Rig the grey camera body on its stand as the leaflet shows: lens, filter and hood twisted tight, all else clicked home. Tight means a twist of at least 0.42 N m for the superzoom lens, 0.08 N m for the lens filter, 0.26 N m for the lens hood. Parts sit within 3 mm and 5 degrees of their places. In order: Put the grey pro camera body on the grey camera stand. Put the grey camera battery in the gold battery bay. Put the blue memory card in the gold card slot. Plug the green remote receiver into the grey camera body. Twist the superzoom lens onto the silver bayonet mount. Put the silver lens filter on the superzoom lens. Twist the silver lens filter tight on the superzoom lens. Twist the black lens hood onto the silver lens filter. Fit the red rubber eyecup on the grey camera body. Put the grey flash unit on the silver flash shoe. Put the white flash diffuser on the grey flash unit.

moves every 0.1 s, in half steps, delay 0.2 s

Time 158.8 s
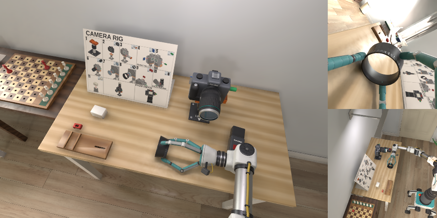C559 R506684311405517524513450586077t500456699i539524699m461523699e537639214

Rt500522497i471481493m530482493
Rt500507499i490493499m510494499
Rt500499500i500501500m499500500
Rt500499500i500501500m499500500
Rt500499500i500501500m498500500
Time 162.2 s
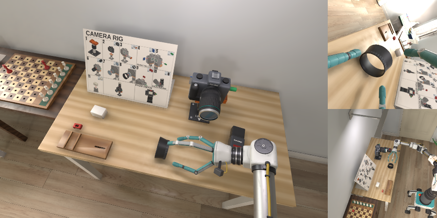C559 R515670305413544522494446584100t500444700i549529699m451528699e547625203

R473428492504484427500
R471438496503482428500
R467446498501480430500
R466454499498478429500
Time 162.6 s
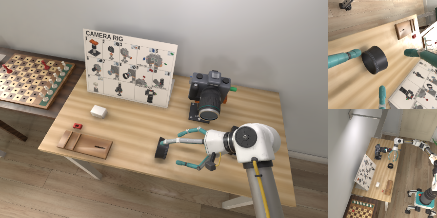C559 R512659304437576517465453581100t500444700i549529699m451528699e550614200

R462462501497476430500
R461468502492476431500e469464576
R459476503491476432500
R458484506488474431500e453462589
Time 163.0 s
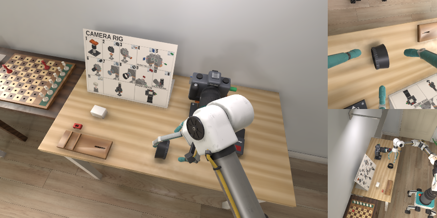C559 R509654303472595508438475575100t500444700i549529699m451528699e547609210

R456494506486474432500e448448588
R455500508485474433500e441428588
R453508509480474434500e429414588
R455514511478474435500e414412591
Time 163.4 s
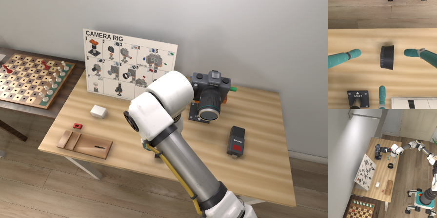C559 R505653304511599499424509565100t500444700i549529699m451528699e538600225

R455524511474474436500e396414593
R454532514474476436500e375424598
R452542515471478435500e352434599
R452550518470480436500e331452596
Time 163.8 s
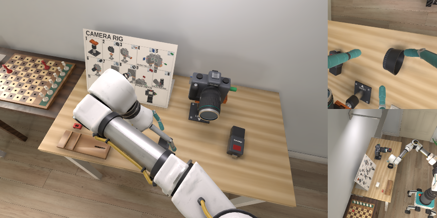C559 R499656306548587489426547548100t500444700i549529699m451528699e521584242

R453558519466480438500e314484592
R451568520466482438500e316540584
R449586524463484438500e313604576
R444602528462486439500e311652559
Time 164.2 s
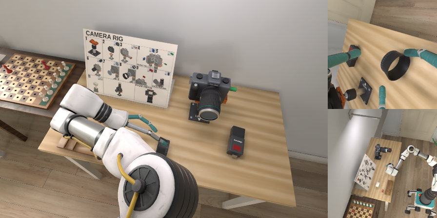C559 R493664309578560482446579527100t500444700i549529699m451528699e490580259

R459594522470490451500e342644533
R483570511481492467500
R504538502492496484500
hold
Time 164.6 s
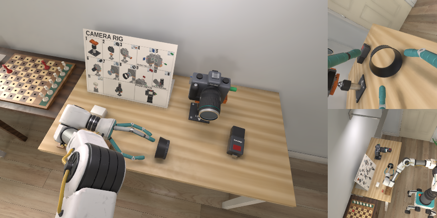C559 R488678313593529478472596507100t500444700i549529699m451528699e463603267

hold
hold
hold
hold
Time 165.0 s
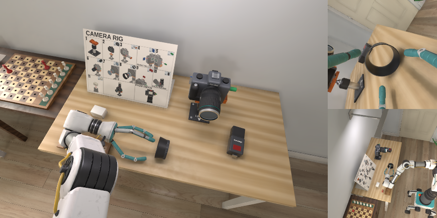C559 R489681313594527478474596506100t500444700i549529699m451528699e462606267

hold
R500500500
hold
R502500499
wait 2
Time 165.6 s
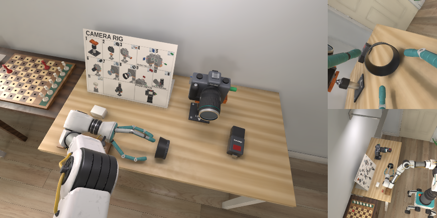C559 R489681313594527478474596506100t500444700i549529699m451528699e462606266

hold
R503498498
R526504492
R552512487
R559514485
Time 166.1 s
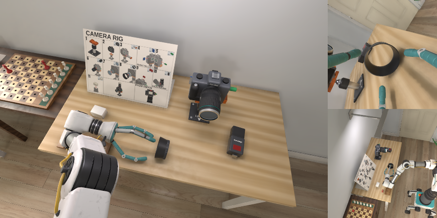C559 R490681313594527478474596506100t500444700i549529699m451528699e463606266

R549510487
R526504492
hold
hold
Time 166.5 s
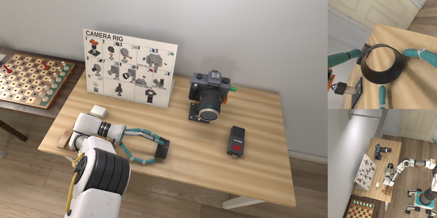C559 R499684311594527478474596506100t500444700i549529699m451528699e470606266

hold
Rt500502500i498498500m503499500
Rt500508500i493496500m508496500
Rt500512500i490494500m511494500
Rt500512500i490494500m511494500
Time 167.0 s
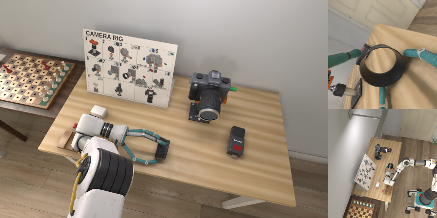C559 R500684311594527478474596506090t500449700i545526699m456526699e470606266

Rt500512500i496498500m504498500
Rt500506499i491495499m508495499
Rt500517497i476486496m524486496
Rt500528493i461477490m538477490
R499494498t500531493i459476489m541476489
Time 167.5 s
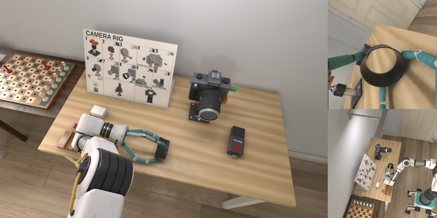C559 R500684311594527478474596506079t500455699i541524699m460523699e470606266

R499476498m540477488e498486501
R499458498e504470499
R497452499i459476488m541476488e504468499
R496462498e500476500
R497478499e500490500
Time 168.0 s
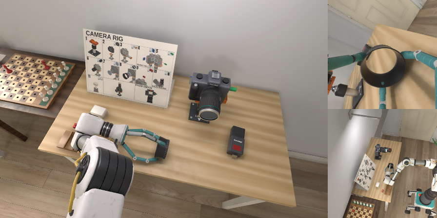C559 R500680311594527478474596506079t500457699i541524699m460524699e471601266

R499488498
hold
hold
hold
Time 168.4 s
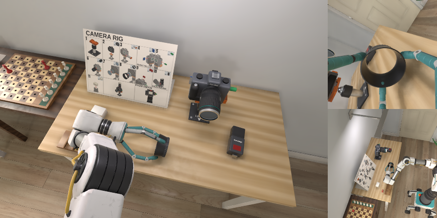C559 R500676311594527478474596506079t500457699i541524699m460524699e472599266

R508488494504478509500
R518478491508456519500
R528466484512440526500
R532464479512434528500
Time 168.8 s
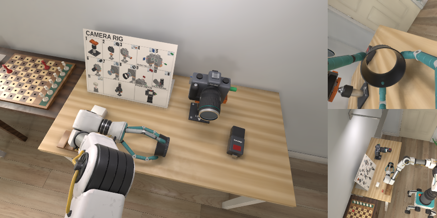C559 R501676312594529485471596505079t500457699i541524699m460524699e477592264

R536466481511432527500t500529494i459477488m541477488e646414427
R538468482509430525500e674458408
R541468482512430521500e699502384
R544466483512428518500e706532358
